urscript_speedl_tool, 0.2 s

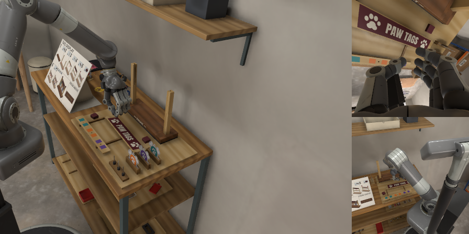R -204 775 1140, 21 93 -30, 81 -34 -48, 20, tips 0 -23 175, 30 21 177, 0 21 177, -30 21 178. Base. Camera 937, 6 57 82, 99 -10 0

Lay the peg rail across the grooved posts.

speedl(in_tool([-0.053, -0.083, 0.012, 0.20, 0.13, -0.74]), a=5)
rq_move(216)
set_thumb([0.000, 0.000, 0.000])
set_index([0.000, 0.000, 0.000])
set_middle([0.000, 0.000, 0.000])
set_ring([0.000, 0.000, 0.000])
set_base([0.000, 0.000, 0.00])
